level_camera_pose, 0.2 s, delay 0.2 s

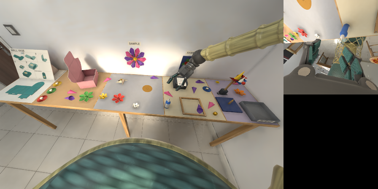R 226 460 498, -58 76 -30, 66 22 -72, 69. Base. Camera 1450, 0 75 67, 100 0 0
R556615374442576470566522428069 B500500500

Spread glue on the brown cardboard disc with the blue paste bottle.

R570636371418543461545507411069
